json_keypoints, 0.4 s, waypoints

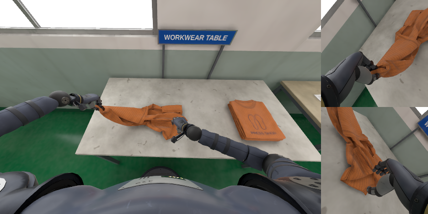R 429 -107 106, 12 0 -99, 90 43 11, 52, tips 15 13 125, 21 81 126, 4 80 125, -13 81 122, -28 83 110. L 515 393 223, 0 0 -100, -90 44 0, 0, tips 14 -35 124, 22 -49 125, 3 -49 127, -13 -47 122, -28 -90 109. Base. Head 0 55. Camera 122 0 793, 57 0 -82, 0 -100 0
{"right": {"points": [413.9, -107.2, 225.2, 396.1, -122.2, 102.1, 460.9, -91.3, 110.1], "thumb": [15.0, 13.3, 124.5], "index": [21.0, 80.6, 125.5], "middle": [3.7, 80.4, 125.2], "ring": [-12.7, 81.2, 121.9], "little": [-27.9, 82.8, 109.5]}, "left": {"points": [514.9, 392.9, 343.4, 505.6, 397.1, 223.4, 523.5, 388.3, 223.4], "thumb": [14.4, -34.8, 124.3], "index": [22.4, -49.2, 125.4], "middle": [3.5, -49.1, 126.5], "ring": [-12.6, -47.4, 121.9], "little": [-27.8, -90.3, 108.9]}, "base": [0.0, 0.0, 0.000], "head": [0.001, 0.961]}

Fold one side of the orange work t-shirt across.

{"right": {"points": [406.0, -112.6, 212.9, 376.1, -124.3, 91.7, 443.8, -98.7, 94.2], "thumb": [14.7, 13.7, 125.0], "index": [21.0, 80.8, 125.5], "little": [-27.8, 82.9, 109.5]}, "left": {"points": [515.0, 392.9, 343.4, 505.7, 397.2, 223.4, 523.6, 388.3, 223.4], "thumb": [17.2, -52.7, 118.1], "index": [19.6, -39.4, 121.6], "middle": [4.6, -42.2, 123.3], "ring": [-12.5, -47.1, 121.5], "little": [-27.3, -90.3, 108.9]}, "head": [-0.001, 0.960]}
